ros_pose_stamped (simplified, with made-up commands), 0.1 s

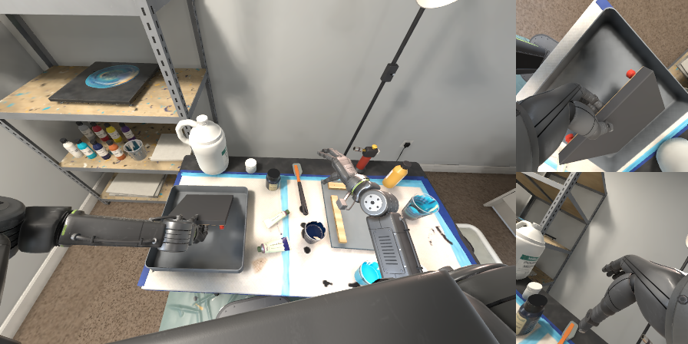R 474 -292 258, 63 26 -74, 76 0 65, 81, tips 12 -11 103, 18 89 104, 3 89 106, -11 90 103, -24 88 86. L 420 149 131, 85 -20 -49, 45 -18 87, 12, tips 12 -25 105, 18 -50 106, 3 -50 105, -10 -48 103, -23 -46 91. Base. Head -10 53. Camera 120 -8 753, 60 -11 -79, -18 -98 0
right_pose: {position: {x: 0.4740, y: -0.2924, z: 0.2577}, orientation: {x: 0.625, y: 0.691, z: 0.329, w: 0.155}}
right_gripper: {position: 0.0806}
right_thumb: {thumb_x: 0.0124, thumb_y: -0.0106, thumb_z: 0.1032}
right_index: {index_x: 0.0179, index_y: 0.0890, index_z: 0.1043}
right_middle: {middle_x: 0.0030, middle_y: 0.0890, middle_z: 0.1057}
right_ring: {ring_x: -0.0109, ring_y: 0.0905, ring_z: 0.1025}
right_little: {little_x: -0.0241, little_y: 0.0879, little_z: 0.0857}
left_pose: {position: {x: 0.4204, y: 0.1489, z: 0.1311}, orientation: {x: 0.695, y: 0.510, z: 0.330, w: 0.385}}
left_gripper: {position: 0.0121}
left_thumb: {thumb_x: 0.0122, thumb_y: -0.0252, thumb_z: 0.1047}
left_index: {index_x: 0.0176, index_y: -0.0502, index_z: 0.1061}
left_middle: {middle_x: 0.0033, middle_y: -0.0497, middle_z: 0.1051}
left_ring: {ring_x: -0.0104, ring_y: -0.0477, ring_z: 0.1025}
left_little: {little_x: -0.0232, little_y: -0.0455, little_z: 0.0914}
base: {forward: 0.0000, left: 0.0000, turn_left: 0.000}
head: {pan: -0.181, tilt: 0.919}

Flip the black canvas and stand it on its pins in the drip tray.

right_pose: {position: {x: 0.4742, y: -0.2926, z: 0.2579}, orientation: {x: 0.625, y: 0.691, z: 0.329, w: 0.155}}
right_thumb: {thumb_x: 0.0125, thumb_y: -0.0102, thumb_z: 0.1037}
right_index: {index_x: 0.0178, index_y: 0.0885, index_z: 0.1045}
right_middle: {middle_x: 0.0031, middle_y: 0.0892, middle_z: 0.1057}
right_ring: {ring_x: -0.0108, ring_y: 0.0896, ring_z: 0.1023}
right_little: {little_x: -0.0239, little_y: 0.0874, little_z: 0.0860}
left_pose: {position: {x: 0.4064, y: 0.1521, z: 0.1095}, orientation: {x: 0.703, y: 0.516, z: 0.318, w: 0.373}}
left_gripper: {position: 0.0002}
left_thumb: {thumb_x: 0.0100, thumb_y: -0.0607, thumb_z: 0.0866}
left_index: {index_x: 0.0162, index_y: -0.0273, index_z: 0.0952}
left_middle: {middle_x: 0.0037, middle_y: -0.0437, middle_z: 0.1028}
left_ring: {ring_x: -0.0095, ring_y: -0.0406, ring_z: 0.0995}
left_little: {little_x: -0.0219, little_y: -0.0437, little_z: 0.0910}
base: {forward: -0.0001, left: -0.0001, turn_left: 0.000}
